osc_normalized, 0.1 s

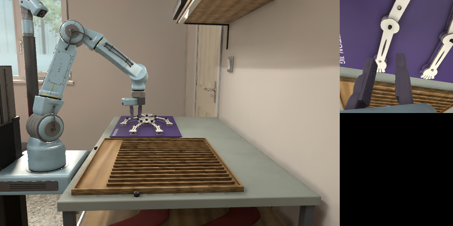R 442 129 940, 0 1 -100, 90 44 1, 28. Base. Camera 495 -1087 1173, 8 98 -18, 100 -7 2

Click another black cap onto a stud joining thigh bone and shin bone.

[-0.099, -0.148, -0.001, -0.007, 0.000, 0.180, 0.23, 0.000, 0.000, 0.000]
